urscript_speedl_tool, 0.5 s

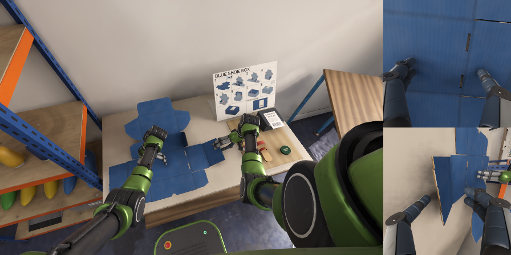R 152 878 457, -74 64 -20, -62 -77 -17, 65, tips 0 -41 145, 12 40 146, -12 41 147. L -212 910 372, 6 99 -15, -96 2 -26, 120, tips 0 70 145, 12 -67 147, -12 -68 146. Base. Head -16 56. Camera 928, 0 83 56, 100 0 0

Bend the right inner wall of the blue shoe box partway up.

speedl(in_tool([0.000, 0.088, 0.081, 0.00, 0.00, 0.00]), a=5) # right
rq_move(123) # right
set_thumb([0.000, 0.000, 0.000]) # right
set_index([0.000, 0.000, 0.000]) # right
set_middle([0.000, 0.000, 0.000]) # right
speedl(in_tool([0.000, 0.000, 0.000, 0.00, 0.00, 0.00]), a=5) # left
rq_move(15) # left
set_thumb([0.000, 0.002, -0.002]) # left
set_index([0.000, 0.000, 0.000]) # left
set_middle([0.000, -0.002, 0.000]) # left
set_base([0.000, 0.000, 0.000])
set_head([0.00, 0.00])
